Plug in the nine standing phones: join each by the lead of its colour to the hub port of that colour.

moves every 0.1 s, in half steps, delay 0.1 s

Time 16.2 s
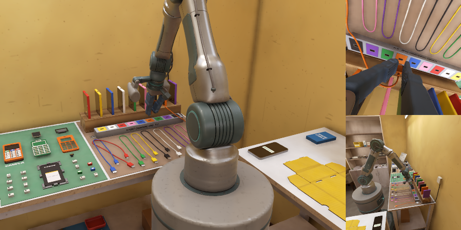C523 R480637582481595527413497451013e513504506

hold
R500508496499502506500
R500518496496502511500
R503520499497502510500
R503516499
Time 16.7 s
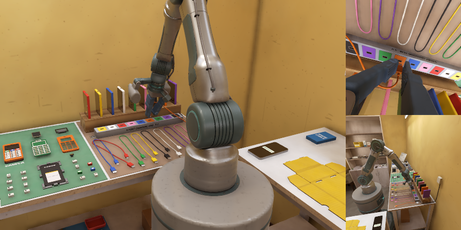C523 R480640582477594525413491452013e514505508

R501512498
R499510497
R501508498
R501508498
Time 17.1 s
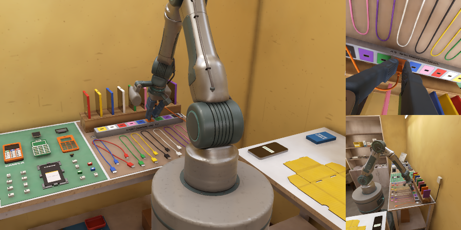C523 R479643582477594525413491452014e513506510

hold
hold
R502508496
R502512496
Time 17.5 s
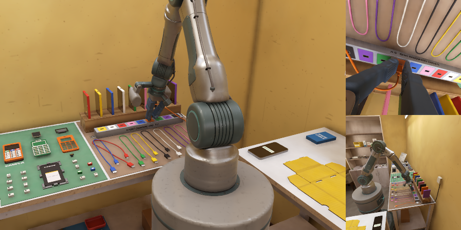C523 R479643582476594526413491452013e513507510

R502520496
R501522498
R499520497
hold
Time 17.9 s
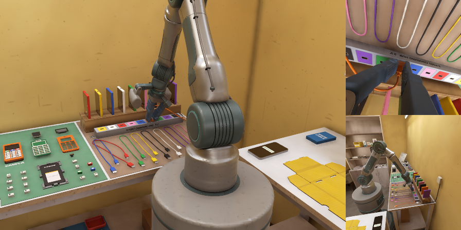C523 R480645582476593527413491452013e513508512

R500508496
R500500496
R500498496
hold
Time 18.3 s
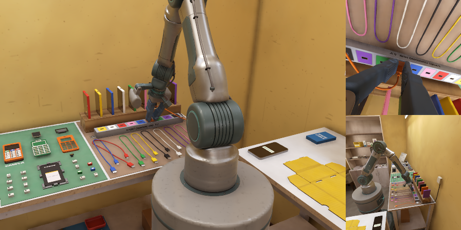C523 R480645582477594526413491452014e513507511

hold
R501498498500500500510
R501498498499500502507
hold
R501498498
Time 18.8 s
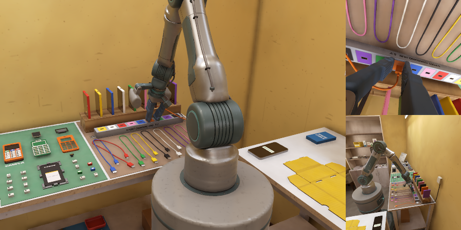C523 R479645582476594525413490452021e513507511

R502496496
R506488485
R511480474
R516474465
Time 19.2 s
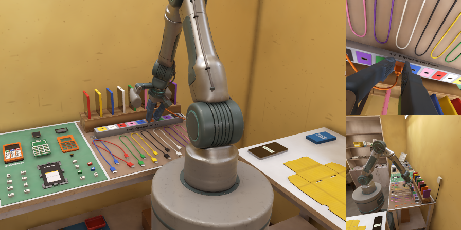C523 R480643579476594525413490452021e514506509

R518474464
R513482475
hold
hold
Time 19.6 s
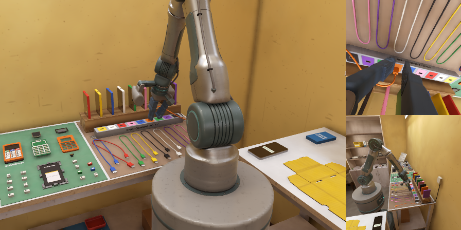C523 R483639574476594525413491452021e516502504

hold
hold
R507496495498500499503
R515496492494500499500
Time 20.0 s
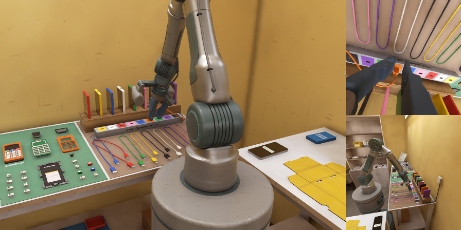C523 R483640574476594525413490452021e516502504

R529496488487498500500
R539496482482498500500
R547496479479498498500
R549496476477498497500
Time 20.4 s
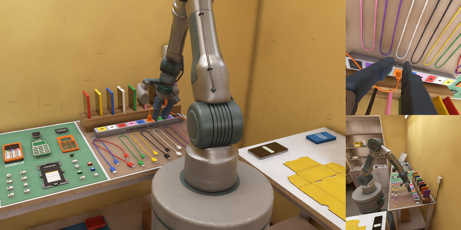C523 R490639571476596514413485452024e519502505

R551496475475496496500
R551496475475496496500
R553496476474496493500
R553496476475496491500
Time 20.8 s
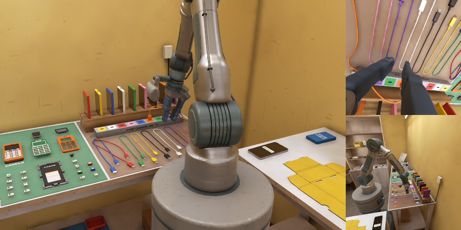C523 R500639567478598496414479453024e523503508

R552496475473496490500
R552494476473496490500
R553494474473496487500
R553494475474494485500
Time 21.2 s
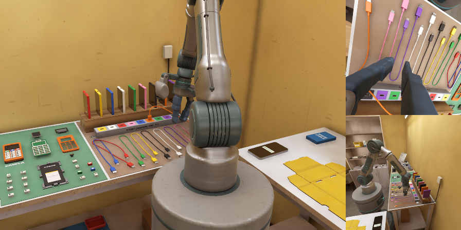C523 R510638562485596478414477455024e526506512

R552494474472494484500
R554494476471494483500
R555494475469494481500
R553494474470494479500
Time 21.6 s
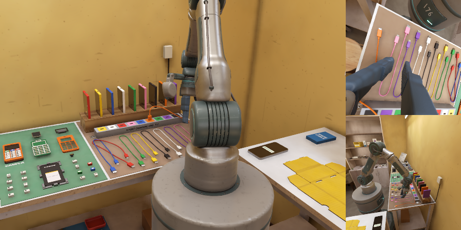C523 R521637558497591459413477456024e528510518

R552494474471494479500
R553492477470494476500
R554492476469494475500
R552492477468494476500
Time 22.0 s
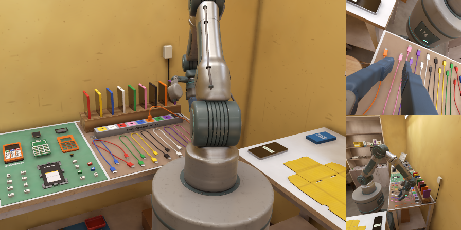C523 R532636553512580441412482457024e528516525

R543498479470494477500
R536504483471492478500
R526512487473492479500
R520518490475492480500
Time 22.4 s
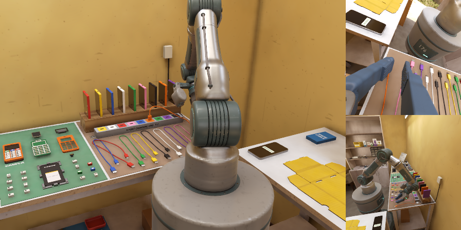C523 R540637550526563427411486456024e527525533

R514520491477492481500
R514520491476490482500
R513520493478492483500
R513518493480492484500
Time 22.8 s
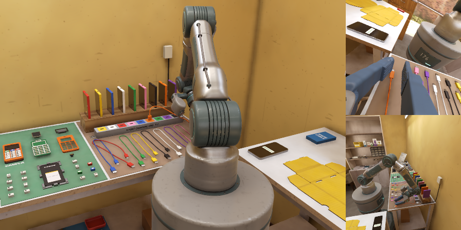C523 R543641548538546420413489453024e524537541

R509512495486494489500
R507508495491496492500
hold
hold
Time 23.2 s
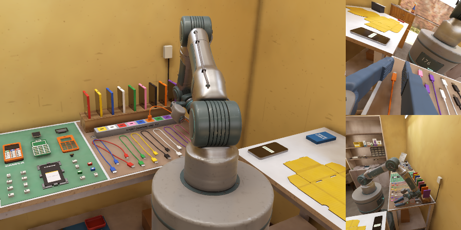C523 R544644548543537418413491451024e523543544

hold
R503512503500492500495
R506526505500484500500
R504530504
R503522500501494499500
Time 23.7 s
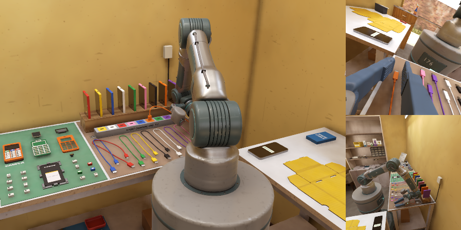C523 R545647549548537421417491445019e520546546

R501516499
R500510497
R500506497
R500502497
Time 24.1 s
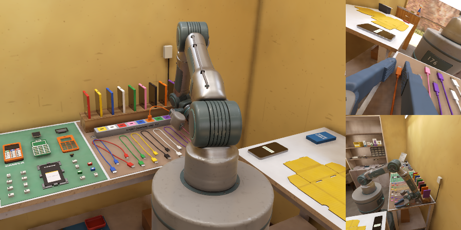C523 R545650549549537421417492444019e520548546

hold
hold
R500502497499500501491
hold
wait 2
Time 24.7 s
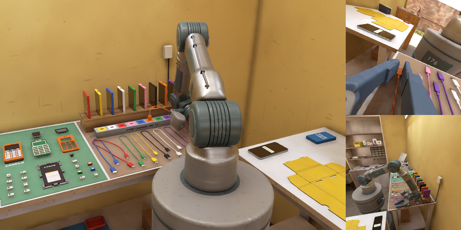C523 R545650549549537421417492444011e520548547

hold
hold
R500496497501500501497
R499486499501500501504
R496472501501500504500
